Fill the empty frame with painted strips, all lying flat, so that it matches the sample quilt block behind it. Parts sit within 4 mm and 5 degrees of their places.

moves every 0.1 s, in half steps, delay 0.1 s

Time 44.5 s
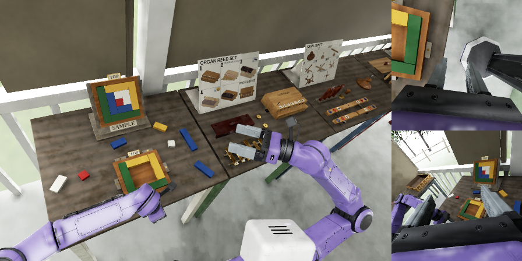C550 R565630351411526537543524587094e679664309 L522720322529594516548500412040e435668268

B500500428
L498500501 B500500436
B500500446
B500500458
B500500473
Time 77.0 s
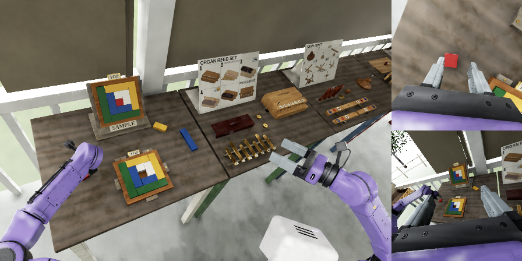C550 R596630345425526561566524571094e694664273 L440733361476594523568500573049e430676268

hold
hold
hold
L500512500
L500524500
L500536500
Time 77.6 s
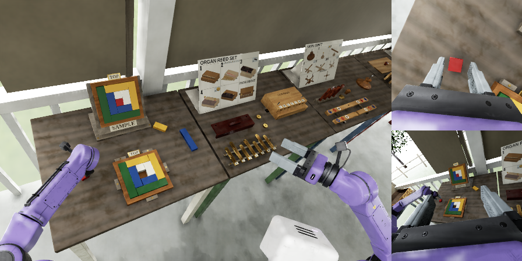C550 R596630345425526561566524571094e694664273 L437735360475594523567500574049e429677267

L500540500
L500536500
L500528500
hold
L500508500500500500460
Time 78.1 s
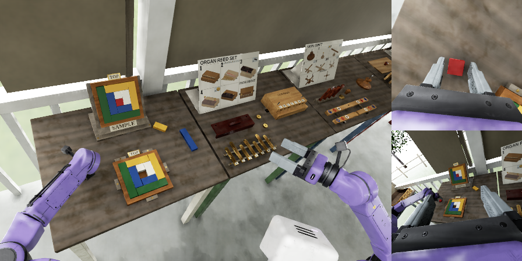C550 R596630346425526561566524571094e694664273 L437741360475594523567500574049e429678267

L500502500500500500460
L500502500500500500460
L500500500500500500490
L500498500500500500490
L502482499500500500490
L506460499
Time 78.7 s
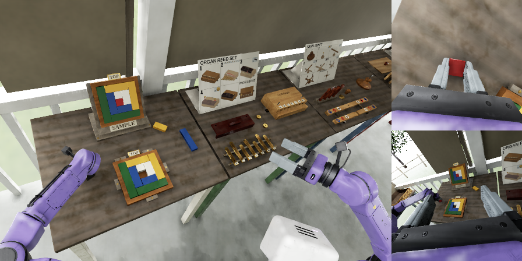C550 R596630345425526561566524571094e694664273 L437743360475594523567500574032e430678268

L536436504500506500500
L572426508500512500500
L616436514500520500500
L643456518498524501500e515478558
L659478518498526501500
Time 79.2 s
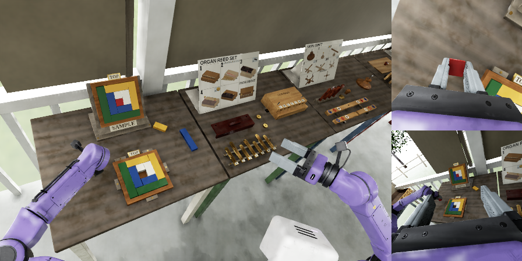C550 R596630345425526561566524571094e694664273 L449731361476594525572500569032e430675269

L666492519500526500500
L668502518499526498500
L665508517499526498500
L650518514499524498500
L629526514501520497500
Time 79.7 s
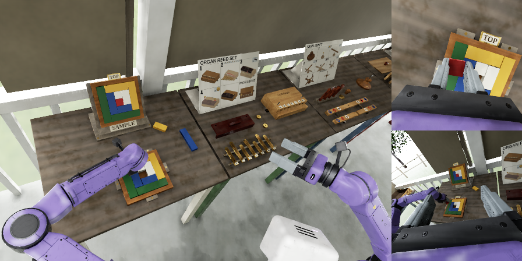C550 R596630345425526561566524571094e694664273 L482730366480594528583501555032e436670286

L591532509501516497500
L556534507501512497500
L524526503
hold
hold
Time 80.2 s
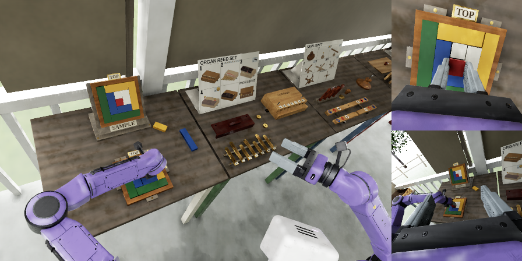C550 R596630346425526561566524571094e694664273 L498735367484594530588500547032e443670298

hold
L500500500
hold
L500502500
L500504500
L500508500
L500510500
L500512500
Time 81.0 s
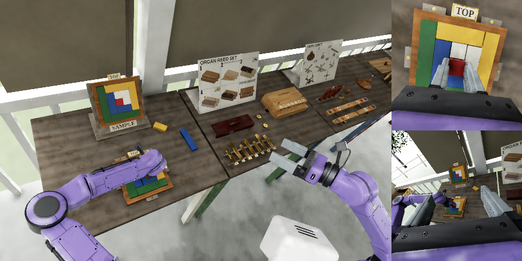C550 R596630345425526561566524571094e694664273 L498736367484594530588500547032e443670298

L500514500
L500514500
L500514500
hold
L500506500500500500510
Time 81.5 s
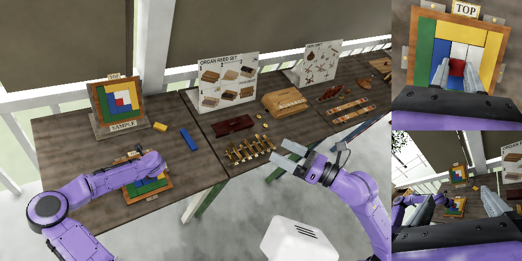C550 R596630345425526561566524571094e694664273 L498739367484594530588500547032e443671298

L500502500500500500508
hold
hold
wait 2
L500484500
L500464500500500500540
